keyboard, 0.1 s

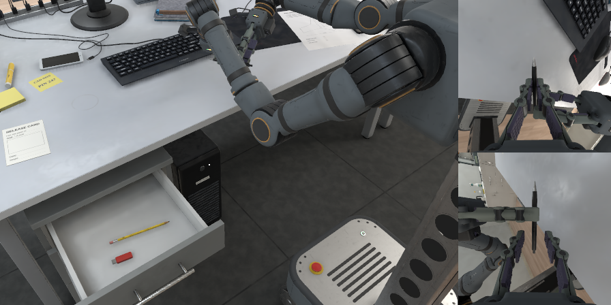R 37 634 1030, -41 54 -73, 25 84 49, 40. L -13 636 1029, 22 86 45, 29 -50 82, 7. Camera 974, 0 70 71, 100 0 0

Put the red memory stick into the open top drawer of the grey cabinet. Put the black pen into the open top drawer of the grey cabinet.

R> d1 r2 w2 L> a2 s3 x7
